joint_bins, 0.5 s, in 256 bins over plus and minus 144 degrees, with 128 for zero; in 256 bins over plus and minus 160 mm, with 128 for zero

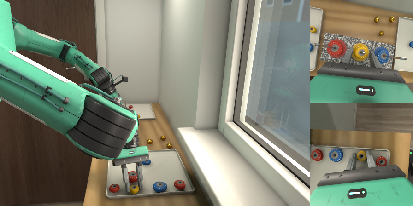R joints 65 39 -100 105 -126 100 162, 487 -262 22, 0 -50 -87, -100 -2 1, 31. L joints 66 48 -92 118 37 -65 -113, 559 166 103, 49 -13 -86, -25 -97 0, 51. Torso joints 695. Base. Camera 304 -922 516, 33 89 -30, 94 -34 2

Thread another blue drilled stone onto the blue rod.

132 122 129 131 130 132 126 48 128 135 127 134 127 129 128 138 129 128 128 128
